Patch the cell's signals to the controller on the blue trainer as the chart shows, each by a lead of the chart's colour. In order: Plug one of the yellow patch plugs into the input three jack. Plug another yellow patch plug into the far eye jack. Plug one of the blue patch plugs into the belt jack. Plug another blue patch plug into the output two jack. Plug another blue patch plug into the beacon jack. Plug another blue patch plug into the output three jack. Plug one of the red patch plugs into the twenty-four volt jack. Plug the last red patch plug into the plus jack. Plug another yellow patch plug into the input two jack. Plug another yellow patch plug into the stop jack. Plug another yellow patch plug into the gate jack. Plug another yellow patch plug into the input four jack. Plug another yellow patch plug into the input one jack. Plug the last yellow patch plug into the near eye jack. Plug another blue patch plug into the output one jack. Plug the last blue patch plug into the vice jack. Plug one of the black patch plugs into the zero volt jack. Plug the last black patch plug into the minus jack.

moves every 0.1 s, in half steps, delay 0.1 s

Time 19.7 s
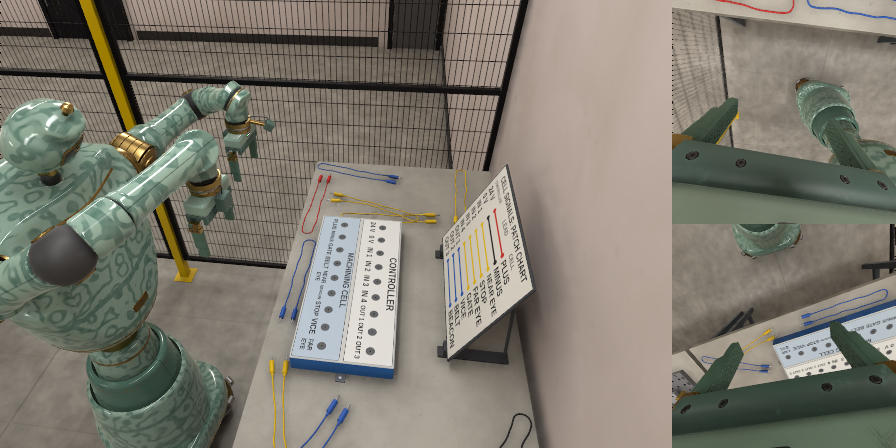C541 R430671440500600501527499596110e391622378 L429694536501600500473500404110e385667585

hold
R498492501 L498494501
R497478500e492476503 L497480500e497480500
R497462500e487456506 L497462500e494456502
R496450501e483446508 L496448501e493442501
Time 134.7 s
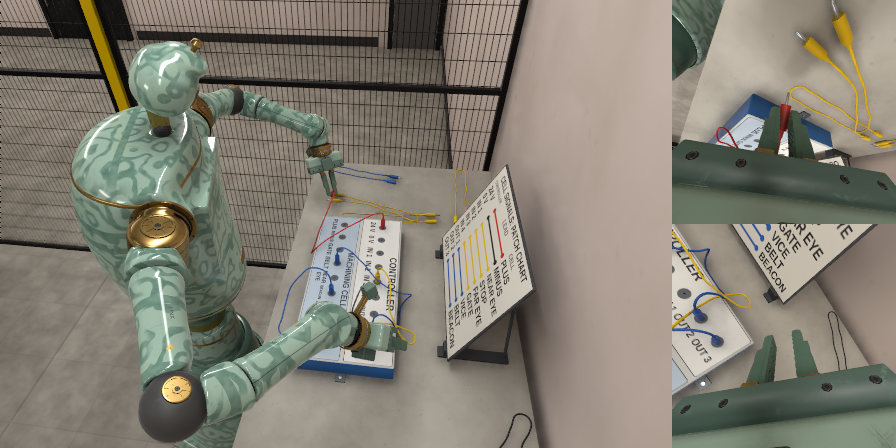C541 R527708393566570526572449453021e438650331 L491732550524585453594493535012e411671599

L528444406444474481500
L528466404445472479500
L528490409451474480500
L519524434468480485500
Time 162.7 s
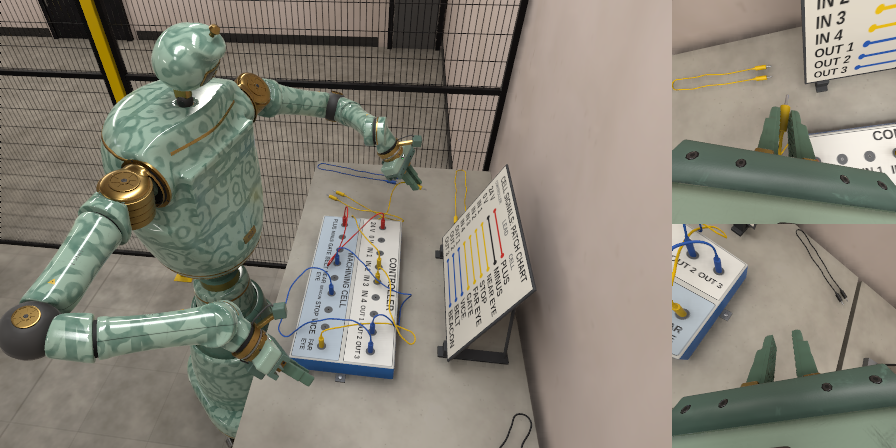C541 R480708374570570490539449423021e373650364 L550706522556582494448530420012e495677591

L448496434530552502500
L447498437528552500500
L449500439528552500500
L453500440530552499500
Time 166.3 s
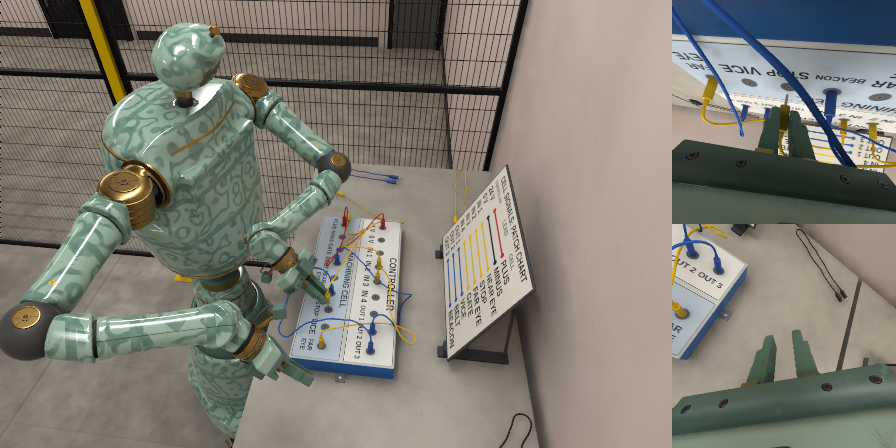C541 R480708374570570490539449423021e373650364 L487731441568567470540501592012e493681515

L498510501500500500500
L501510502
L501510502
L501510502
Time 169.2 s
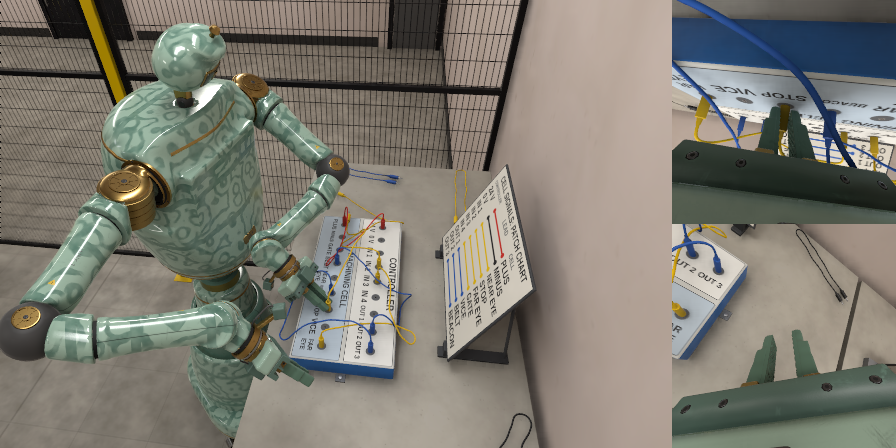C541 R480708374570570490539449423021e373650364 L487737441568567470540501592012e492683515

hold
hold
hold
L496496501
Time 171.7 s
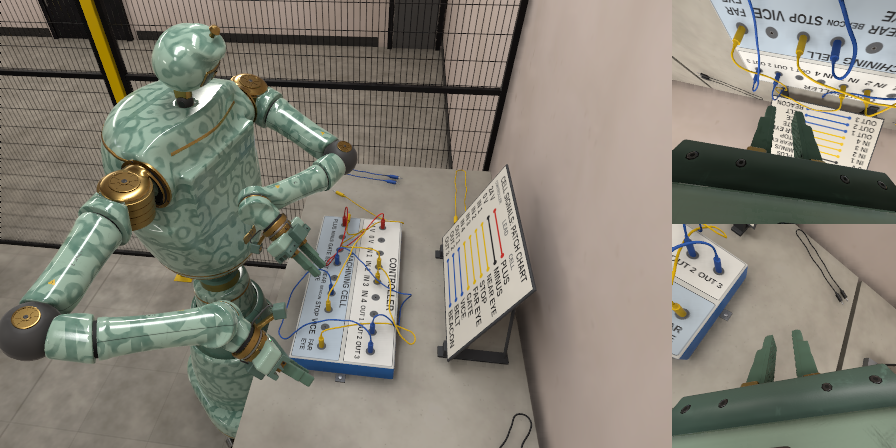C541 R480708374571570490539449423021e373650364 L484705442566567466535513593022e498671515

L520492487473494511500e517492525
L522488483470496511500e517492528
L521482478467500510500e518492532
L523476474465504510500e520490535
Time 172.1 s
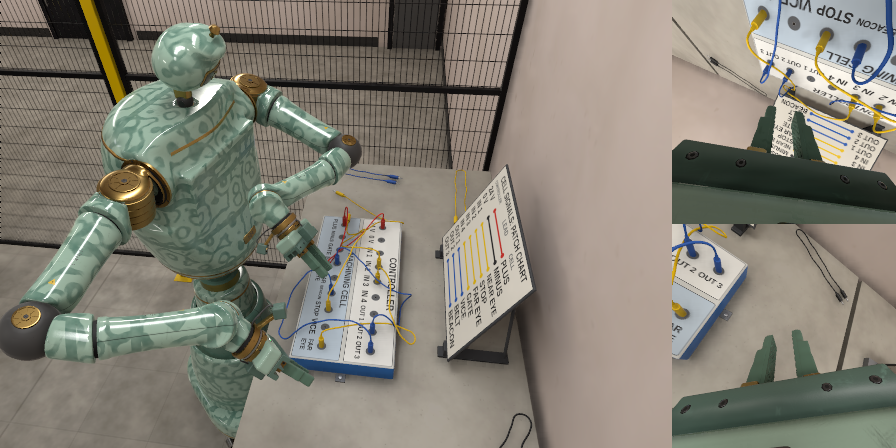C541 R480708374570570490539449423021e373650364 L488703439563564457529531590022e500670519

L522468470462506510500e520488538
L521458468458510508500e520488541
L518448468455516505500e520486545
L514438469456520502500
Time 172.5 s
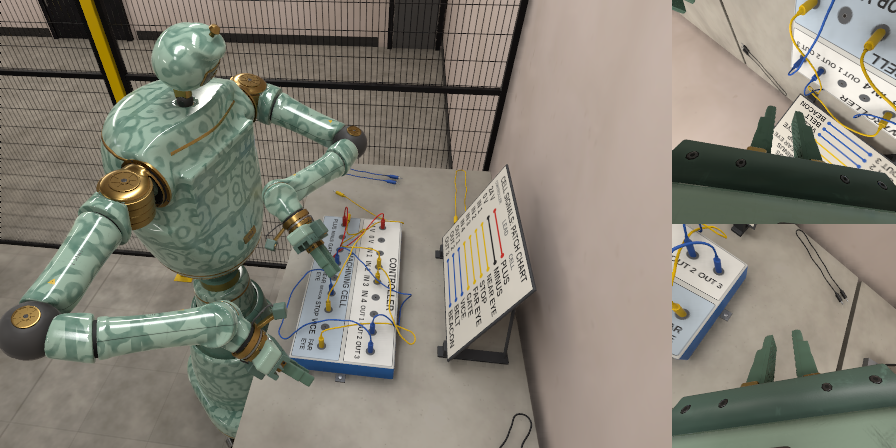C541 R480708374571570490539449423021e373650364 L493697433557554438529557577022e504668527

L510426471456526499500
L503418478457532494500
L492414486458538490500
L481412495462542484500
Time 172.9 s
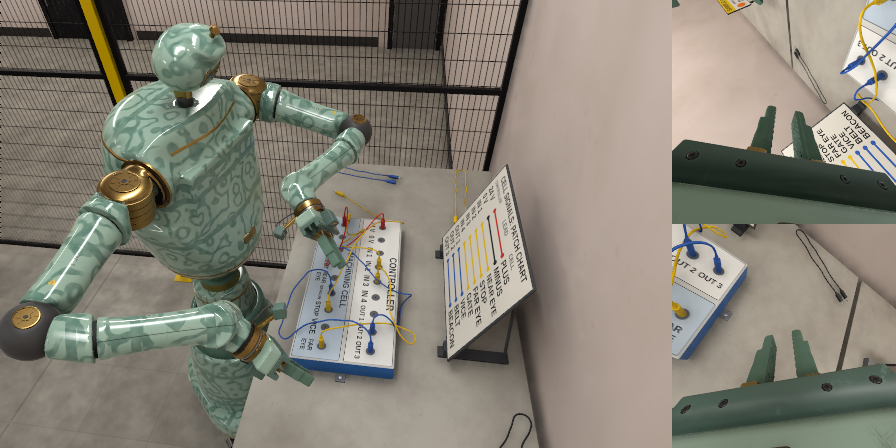C541 R480708374571570490539449423021e373650364 L496682427544530415541577549022e508665537

L468414505465546479500e510480558
L458422518470548475500e508478558
L448434531476552470500e504480560
L441450542483552465500e503484562
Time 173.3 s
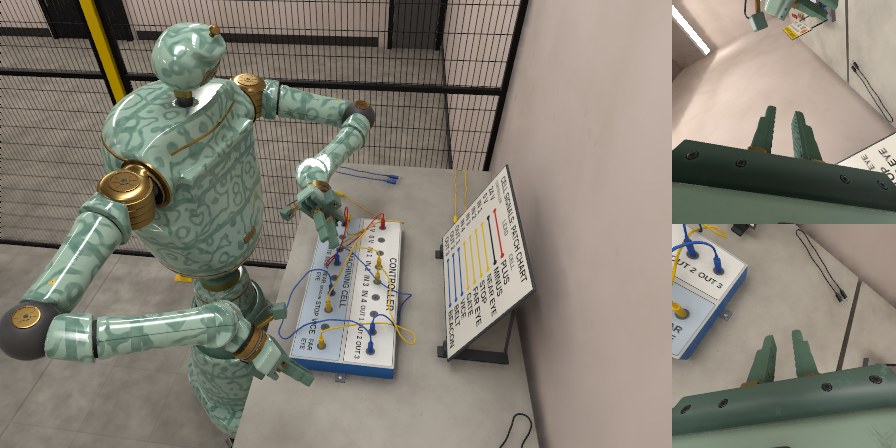C541 R480708374570570490539449423021e373650364 L490664428516502401562577512022e511660549

L437470553490552459500e500484558
L436490561498552456500e499484562
L441512570505552455500
L450534578514548453500e492484560
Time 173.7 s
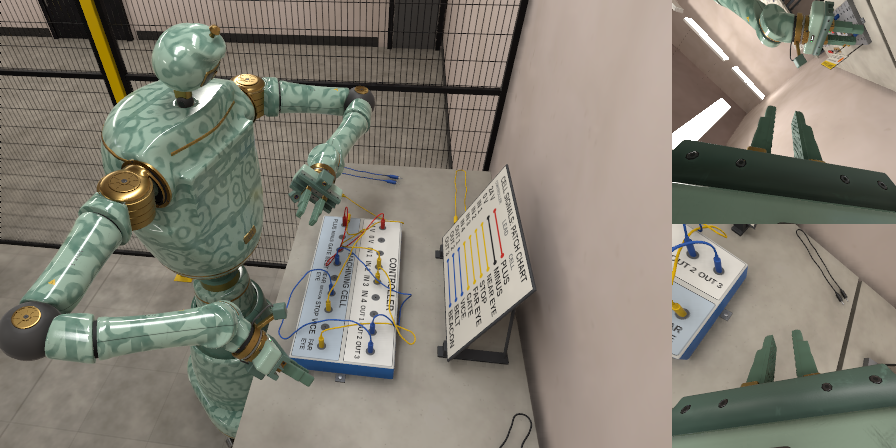C541 R480708374570570490539449423021e373650364 L477657438479496402580556480022e511656562

L462552584520544451500e490482559
L478568589527540450500e488484556
L492576593533534451500e485486552
L510580597538528455500e484486551
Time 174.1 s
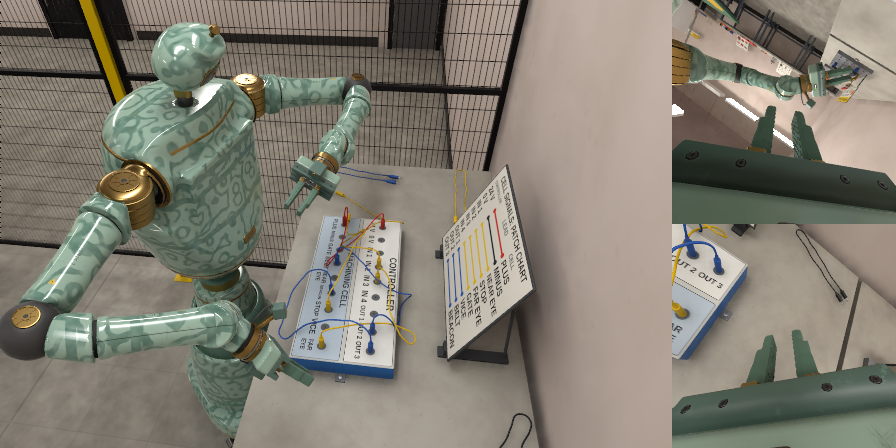C541 R480708374570570490539449423021e373650364 L469667456452521415586530458022e509653574

L526580600542522456500e483484546
L537576601545516457500e483482546
L548570602545510460500e481484541
L554560603545506464500e481484541
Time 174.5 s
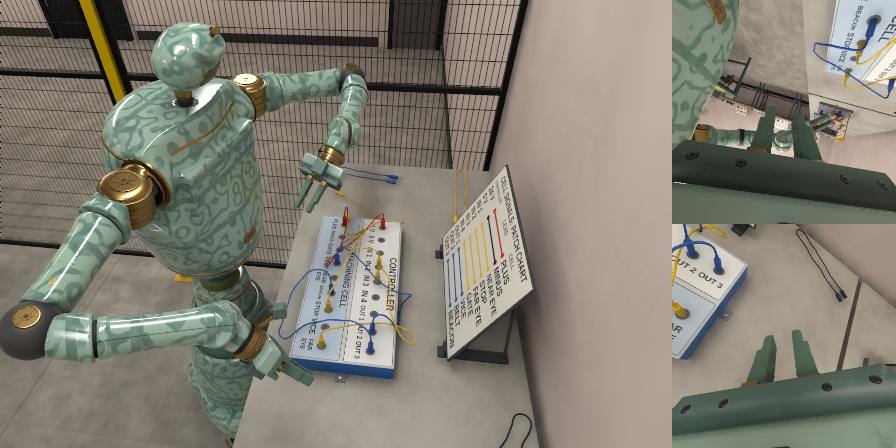C541 R480708374570570490539449423021e373650364 L474684476453559434586514451022e505650585

L556550603547500466500e482488535
L558540599544496468500e481492533
L557530595542492472500e482490529
L552522591540490476500e484490525
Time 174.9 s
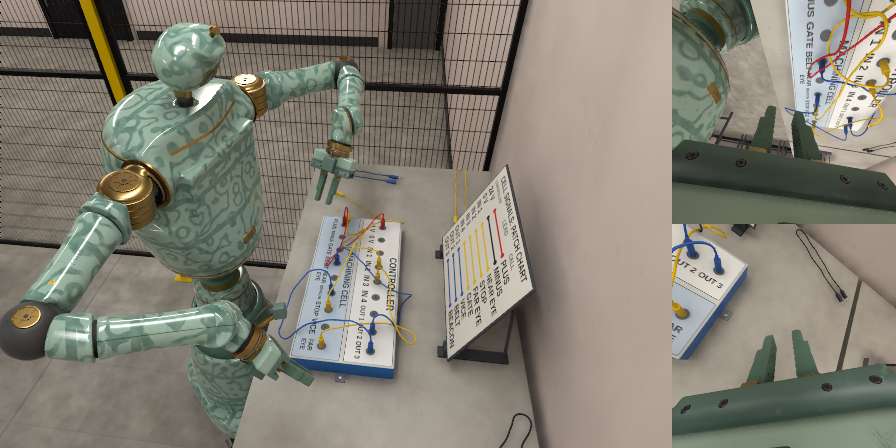C541 R480708374571570490539449423021e373650364 L488697500474588461589506455022e499647596

L546514586537488479500e485492522
L539506579532486482500e483492524
L533502571528486483500e485494517
L527500560524488486500e488496514
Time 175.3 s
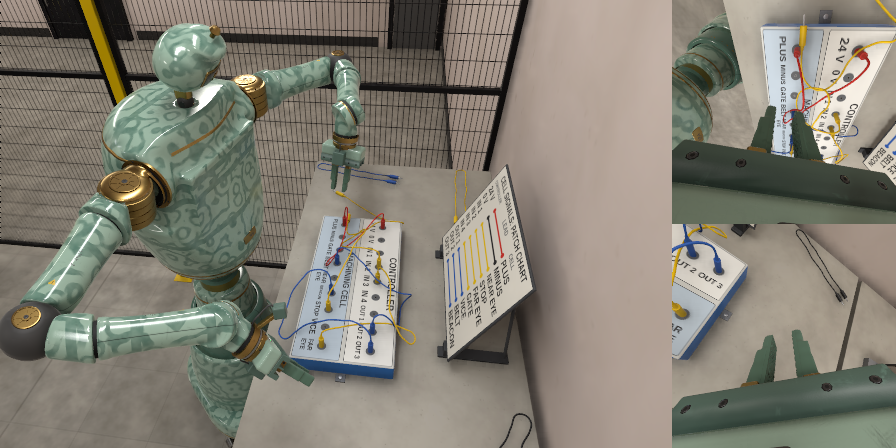C541 R480708374570570490539449423021e373650364 L497699516489597480593503464022e496646600

L523498551521488488500e492498509
L518496542517490492500
L510498533513492494500
L507496522509494495500
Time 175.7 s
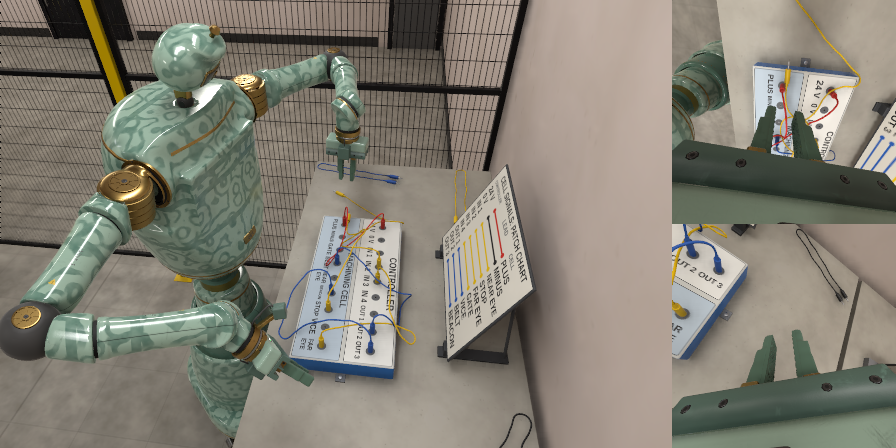C541 R480708374570570490539449423021e373650364 L503699528499600495596500473022e493645604

L504498515506496498500
hold
hold
hold
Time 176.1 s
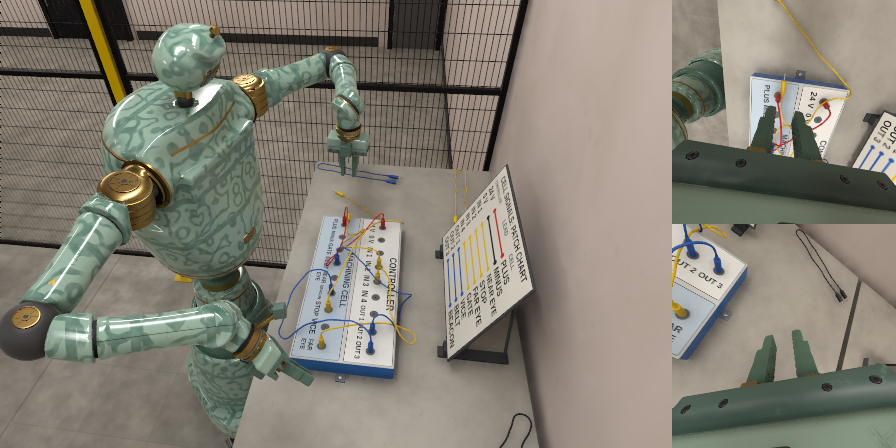C541 R480708374570570490539449423021e373650364 L504699531501600498597499476022e493645604

hold
hold
L497500500
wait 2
L500534500
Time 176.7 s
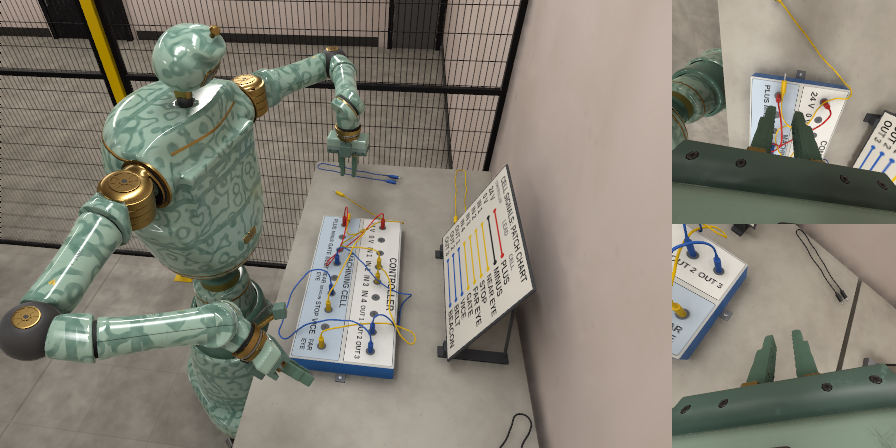C541 R480708374570570490539449423021e373650364 L503699531501600498597499475022e493645604

L500572500
L501600502
L501610502
L498600501500500497500
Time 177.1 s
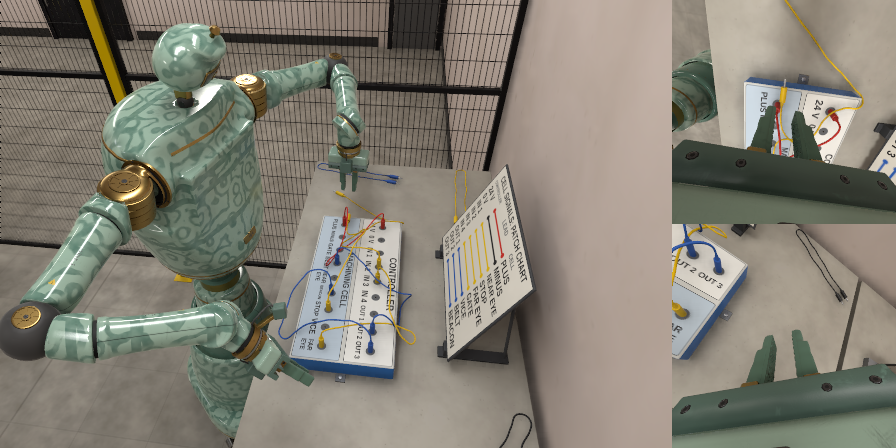C541 R480708374570570490539449423021e373650364 L504716531500600499597500476022e493650603

L498576501
L500542500
hold
L498500501
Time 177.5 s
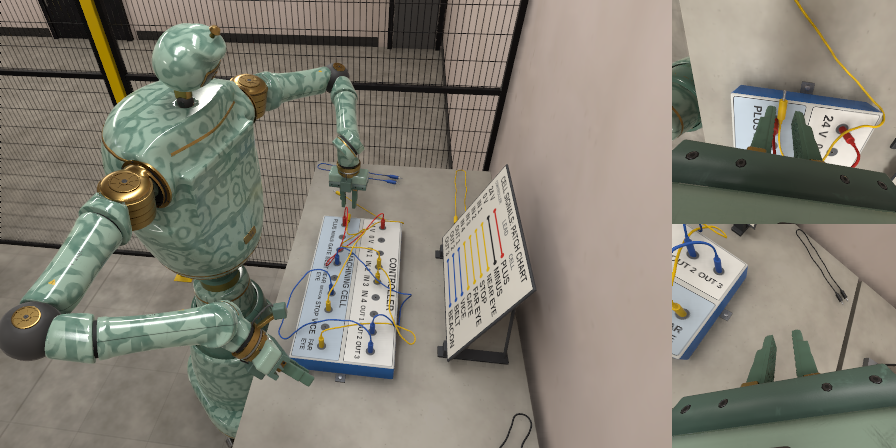C541 R480708374570570490539449423021e373650364 L504729531501600499597499476022e494657602

hold
L500502500500498500497
L499512498498492501500
L499526496498488501500
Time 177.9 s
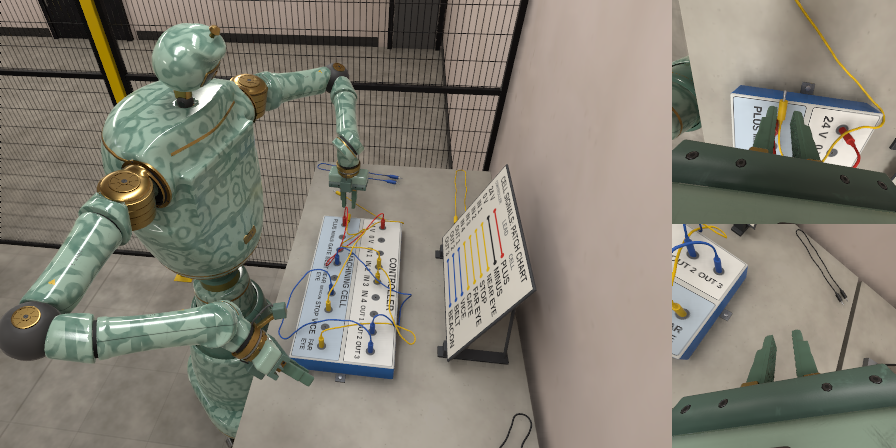C541 R480708374570570490539449423021e373650364 L503730531501600498598499478019e494657602

L499534496500486500500
L498536497500488500500
L498530497
L500522500499498498500
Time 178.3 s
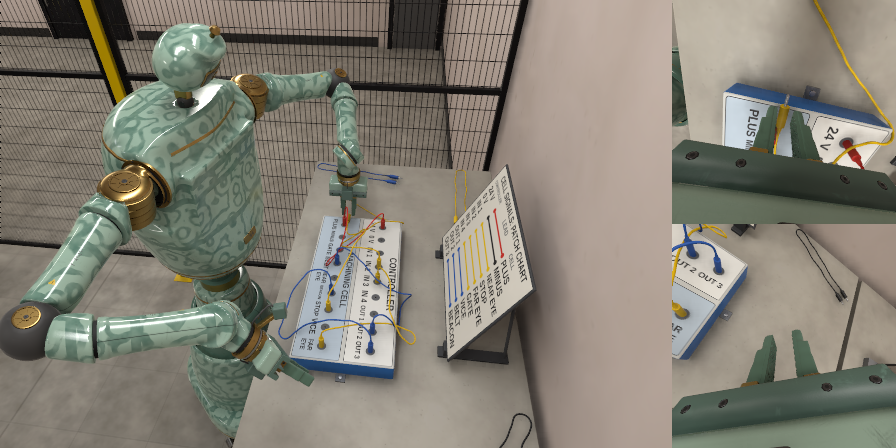C541 R480708374570570490539449423021e373650364 L503737530500600498599499486019e494660600

L500516500
L498510501
L498506501
hold
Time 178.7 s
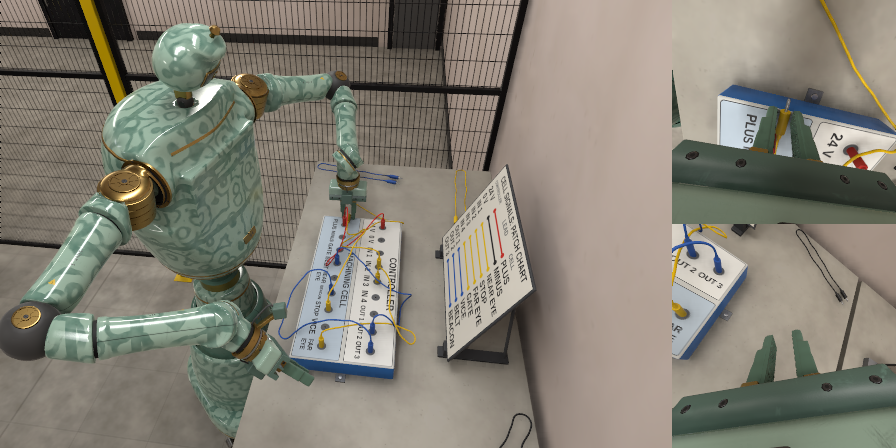C541 R480708374570570490539449423021e373650364 L503740530501600498599499486019e494662600

hold
L500498500
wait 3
L500500500500500500481
hold
hold
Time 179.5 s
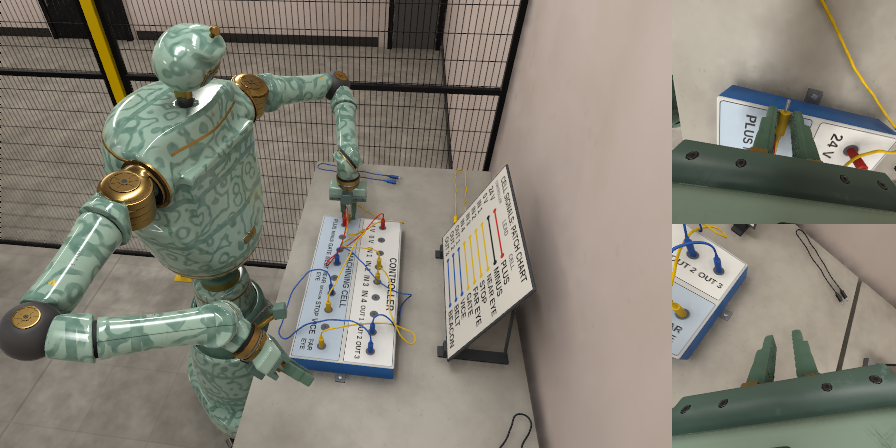C541 R480708374570570490539449423021e373650364 L503740530501600498599499486012e494662600

hold
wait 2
L501498520
L502498542
L502508554
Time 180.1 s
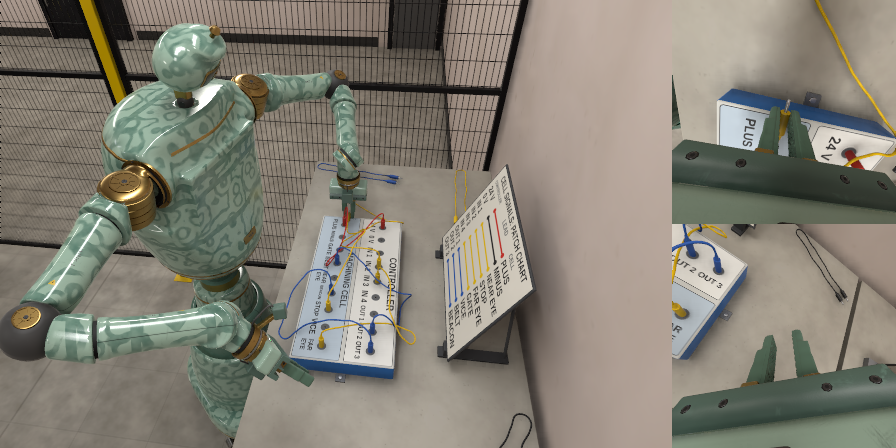C541 R480708374570570490539449423021e373650364 L504740533501600498599499486012e493662601

L503520559
L503536559
L503544552
L502542544501500502500
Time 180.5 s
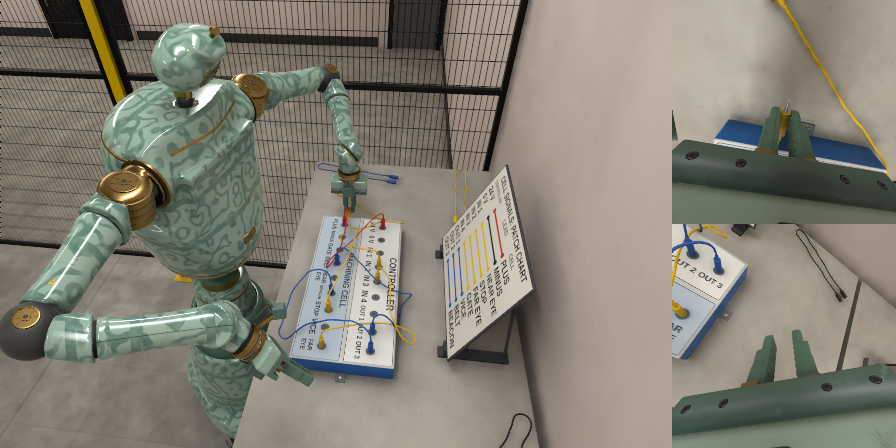C541 R480708374571570490539449423021e373650364 L505745544501600497599499486012e486660609

L502532532
L501518517
L501506507502500499512
hold
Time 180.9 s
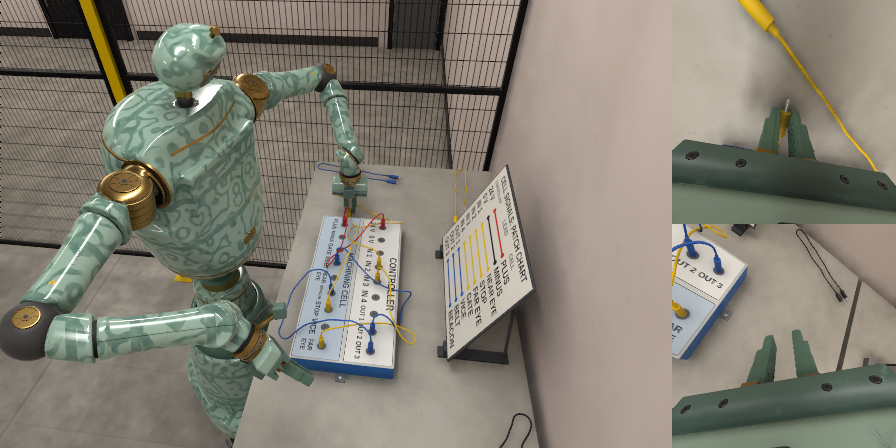C541 R480708374570570490539449423021e373650364 L505751550500600498599499486013e484660611

L500498500500500500500
hold
hold
L500486500
L498472501502500499500
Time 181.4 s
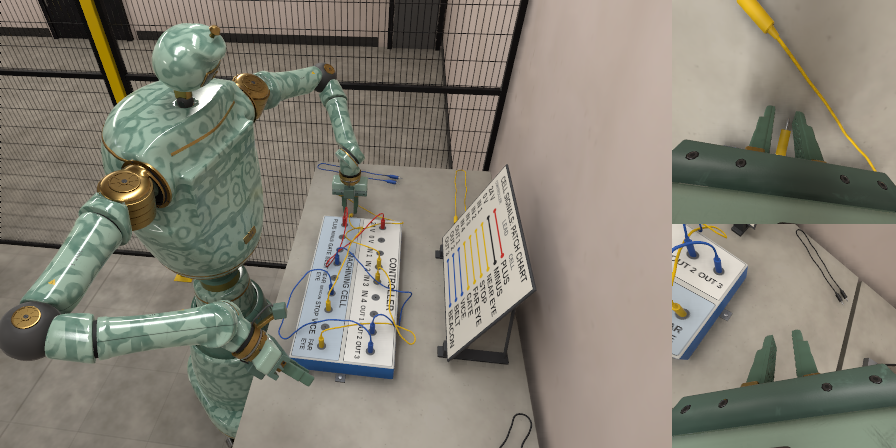C541 R480708374570570490539449423021e373650364 L505751550501600498599499486024e484660611

L497464510514498499500
L496462518527496499500
L499460521534496498500
L499462521534496498500
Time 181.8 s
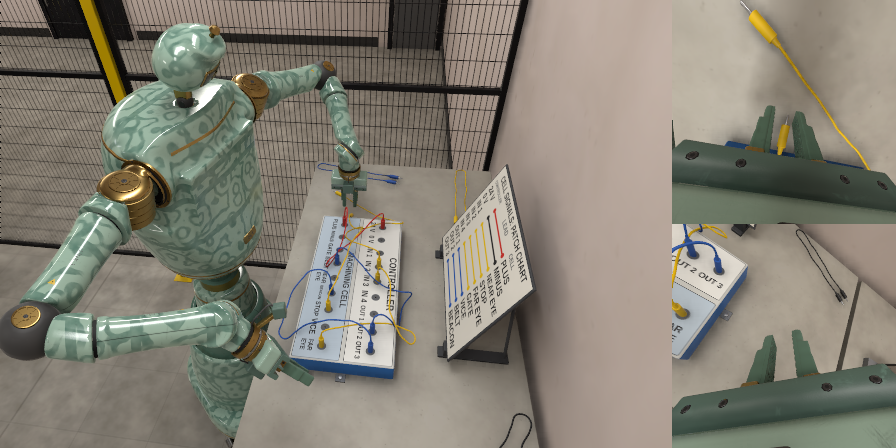C541 R480708374570570490539449423021e373650364 L505744552501600508599499487024e484658611

L498476514522498498500
hold
L498498501503500500500
hold
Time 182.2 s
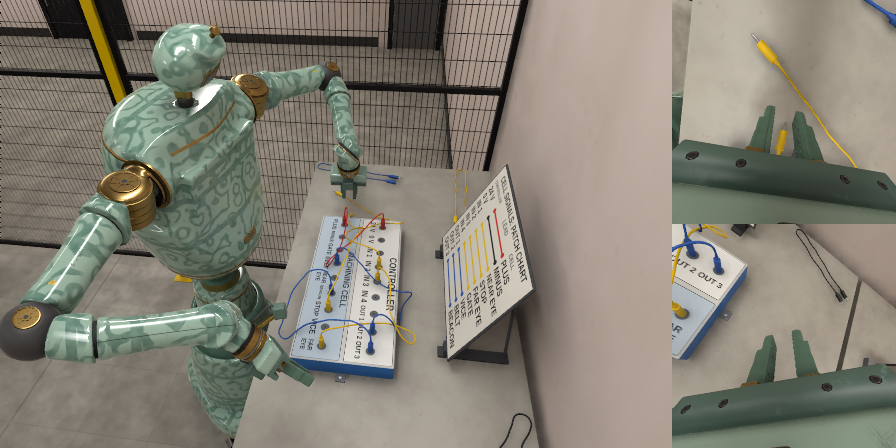C541 R480708374570570490539449423021e373650364 L505739555502597523599500489024e488658608

hold
L503506485496502498500
L506512469492506496500
L507516464490508497500
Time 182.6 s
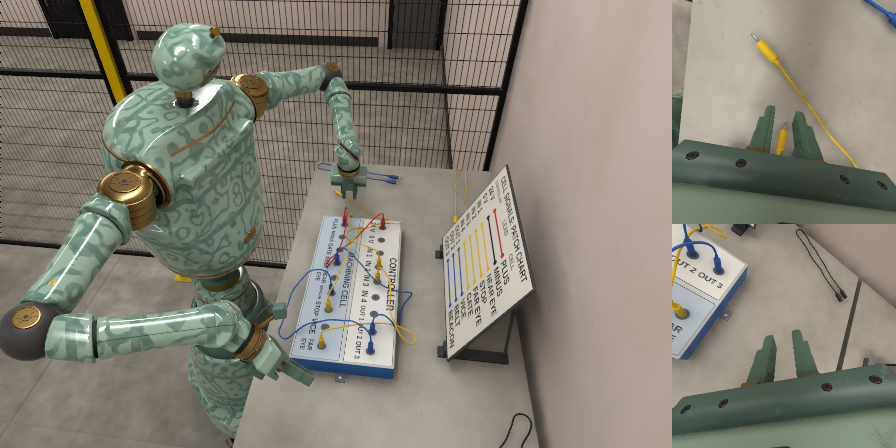C541 R480708374570570490539449423021e373650364 L505739554503597522599500489024e488658607

L507518464490508497500
L505520468490506497500
L502524473493504498500
L499522480
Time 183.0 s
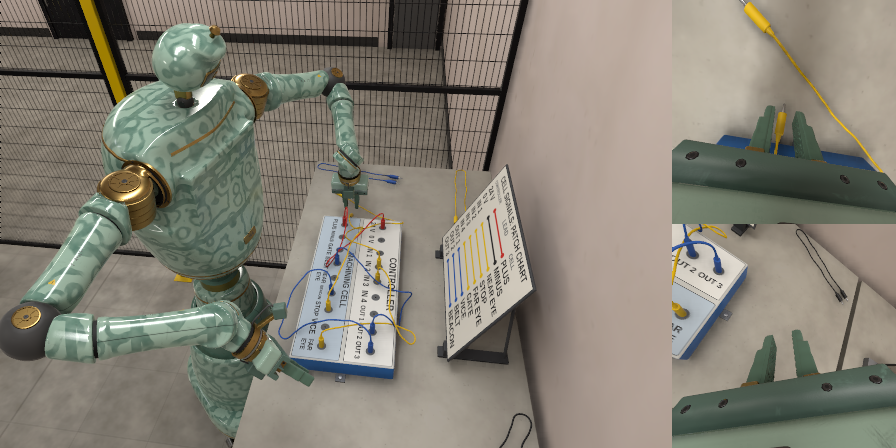C541 R480708374570570490539449423021e373650364 L506744545506599515599497483024e491662603

L499520486
L499514493
L499510496
hold
